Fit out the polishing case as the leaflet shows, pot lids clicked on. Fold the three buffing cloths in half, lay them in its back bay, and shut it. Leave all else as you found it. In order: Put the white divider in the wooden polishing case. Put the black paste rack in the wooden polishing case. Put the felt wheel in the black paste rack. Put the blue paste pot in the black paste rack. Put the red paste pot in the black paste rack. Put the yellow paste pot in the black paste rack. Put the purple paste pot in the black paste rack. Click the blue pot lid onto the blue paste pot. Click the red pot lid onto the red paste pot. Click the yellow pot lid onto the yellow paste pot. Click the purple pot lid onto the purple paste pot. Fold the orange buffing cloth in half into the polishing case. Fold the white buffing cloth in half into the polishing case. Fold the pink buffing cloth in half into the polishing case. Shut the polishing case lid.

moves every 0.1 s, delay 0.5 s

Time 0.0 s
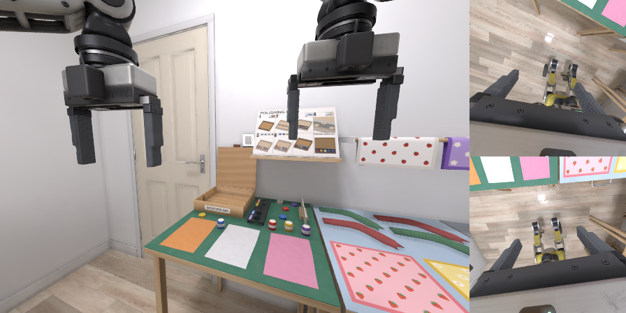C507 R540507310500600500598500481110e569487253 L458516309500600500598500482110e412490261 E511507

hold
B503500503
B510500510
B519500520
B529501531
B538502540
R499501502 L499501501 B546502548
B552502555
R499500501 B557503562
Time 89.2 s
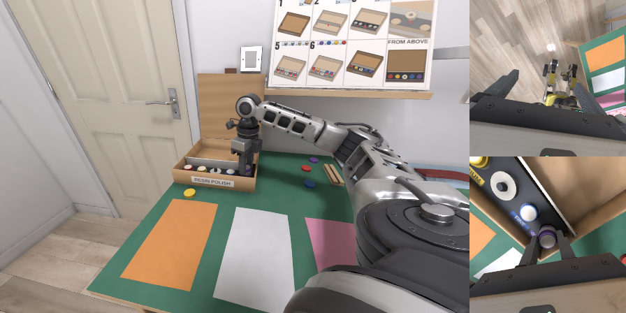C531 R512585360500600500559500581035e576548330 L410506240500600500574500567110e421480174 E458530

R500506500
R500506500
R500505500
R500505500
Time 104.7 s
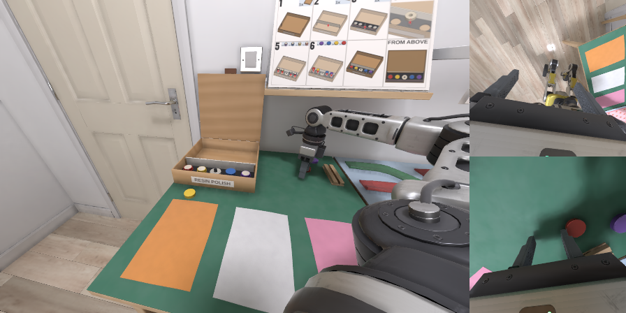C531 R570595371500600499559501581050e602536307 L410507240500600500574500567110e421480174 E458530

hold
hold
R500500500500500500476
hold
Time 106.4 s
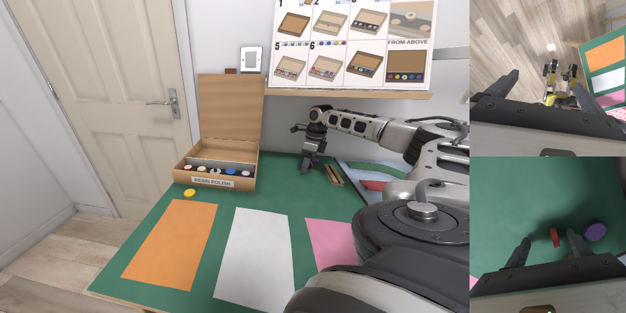C531 R575596380500600500559500581072e599539312 L410507240500600500574500567110e421480174 E458530

R497500495
R496500496
R497500497
hold
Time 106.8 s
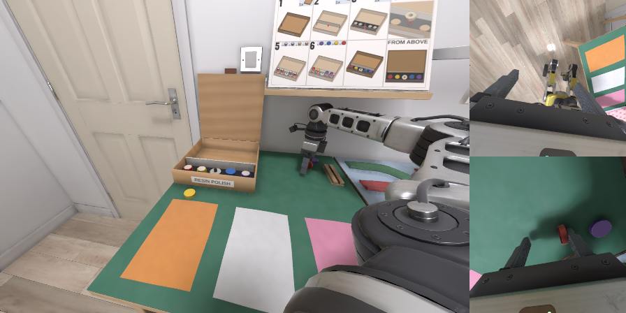C531 R573595377500600500559500581072e600538310 L410507240500600500574500567110e421480174 E458530

hold
hold
hold
hold
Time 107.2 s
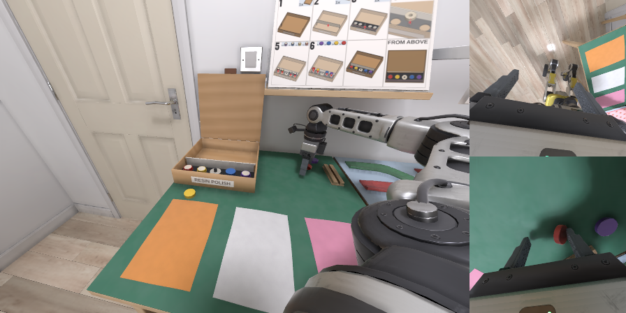C530 R572594375500600500559500581072e601537309 L410507240500600500574500567110e421480174 E458530

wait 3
R501501502500500500497
R503502505
R505503507500500500493
R506503508501500500487
R505505506
R503506503500500500500
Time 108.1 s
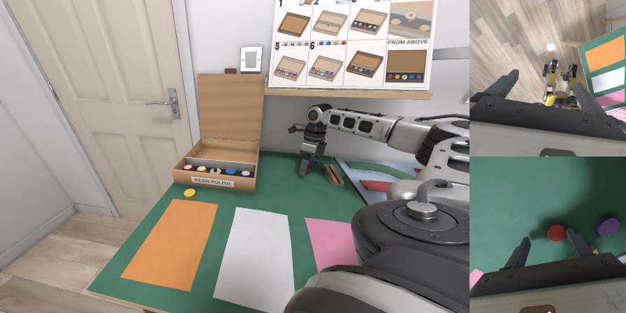C531 R572594375500600500559500581072e601537309 L410507240500600500574500567110e421480174 E458530

R501506502
R500504501
R500502500
hold
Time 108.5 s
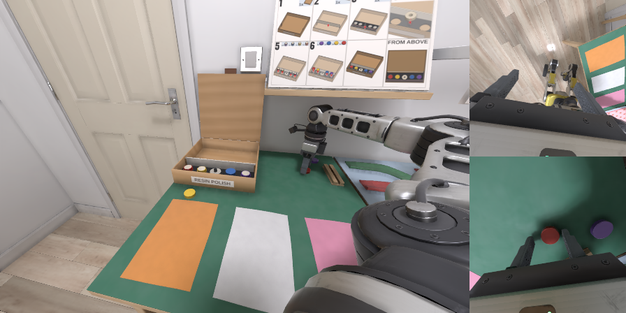C531 R574596378500600500559500581056e600538310 L410507240500600500574500567110e421480174 E458530

hold
R500500500500500500473
hold
hold
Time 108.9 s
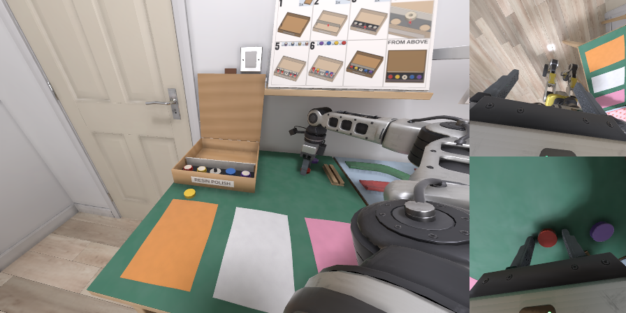C531 R574598378500600500559500581056e600538311 L410507240500600500574500567110e421480174 E458530

hold
hold
hold
R499495497
R495491492
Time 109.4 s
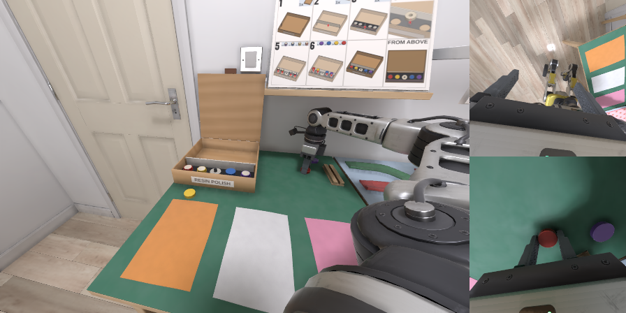C531 R574598378500600500559500581035e600538311 L410507240500600500574500567110e421480174 E458530

R483492481
R470495470
R465497465
R464497466e505500493
R462492471
R460485477
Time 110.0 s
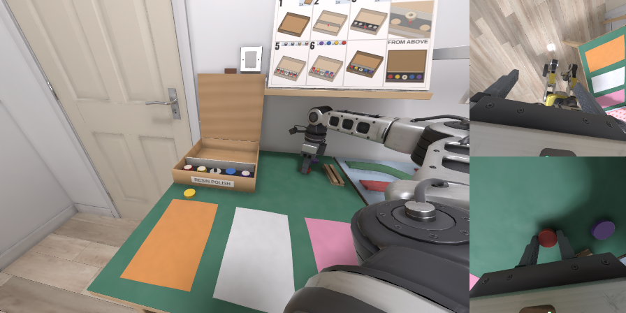C531 R573596377500600500559500581035e601537310 L410507240500600500574500567110e421480174 E458530

R459478485
R459474493
R457476498
R455480502
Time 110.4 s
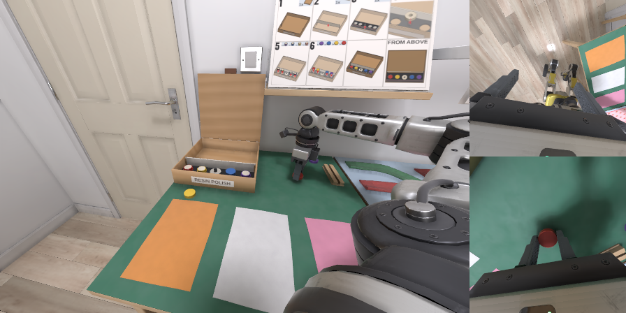C530 R559594363500600501559499581035e603535306 L410506240500600500574500567110e421480174 E458530

R453489505
R452496508e459511530
R451500510e456507527
R451500510
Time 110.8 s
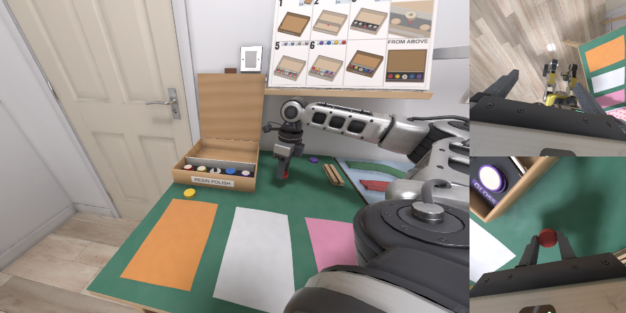C530 R541585356500600500559500581035e598539313 L411506240500600500574500567110e421480174 E458530

R451501509
R451501509e453502516
R451501510e455496512
R451500510e454493509
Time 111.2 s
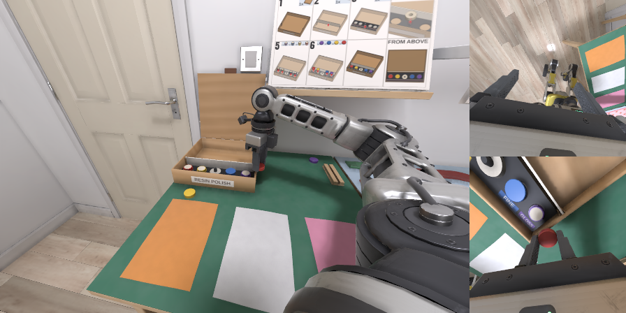C531 R520579357500600500559500581035e582545327 L411507240500600500574500567110e421480174 E458530

R451500510
R451500510
R451501510
R453501509
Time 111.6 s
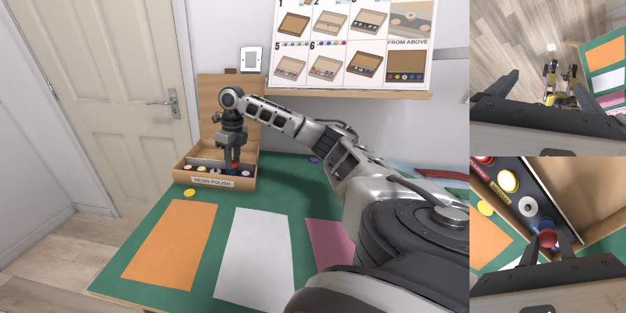C531 R498580362500600500559500581035e561547336 L410507240500600500574500567110e421480174 E458530

R463500507
R475500506
R488500504
hold
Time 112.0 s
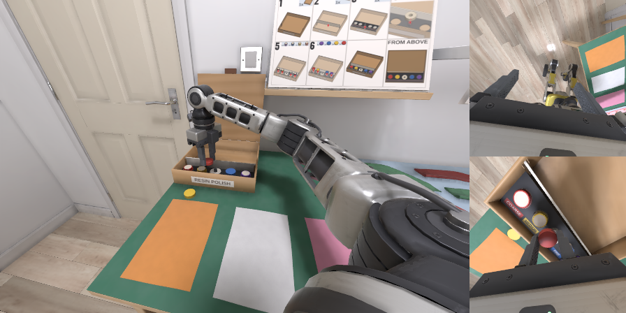C531 R476580366500600500559500581035e539545338 L410507240500600500574500567110e421480174 E458530

hold
hold
hold
hold
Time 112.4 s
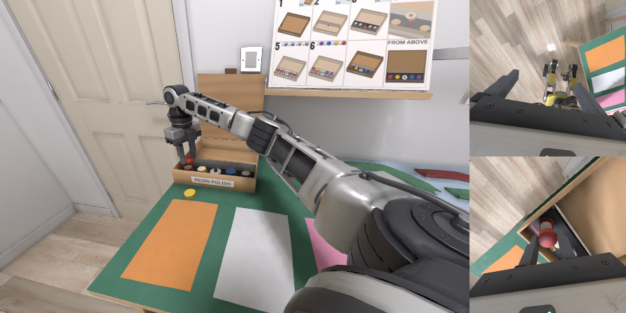C530 R460580370500600500559500581035e521542336 L410507240500600500574500567110e421480174 E458530

hold
hold
hold
hold
R499502500
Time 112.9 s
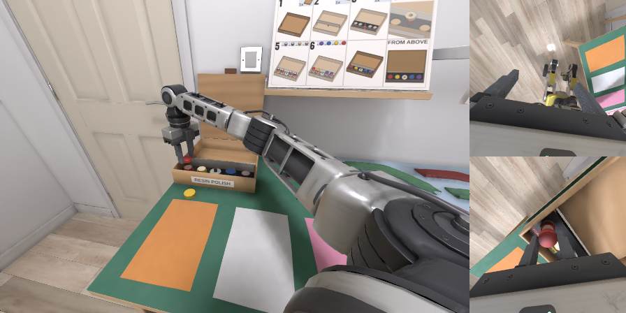C531 R459580370500600500559500581035e520542335 L410507240500600500574500567110e421480174 E458530

R499505500
R499506500
R500506500
R500505500
R500505500
R499506500
R499506500
R500506500
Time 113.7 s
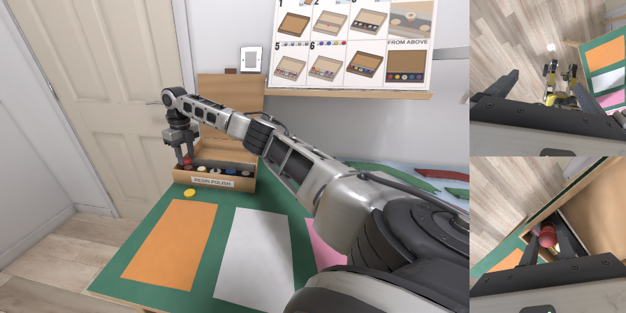C531 R458582370500600500559500581035e520543335 L410507240500600500574500567110e421480174 E458530

R500505500
R500505500
R500505500
R500506500
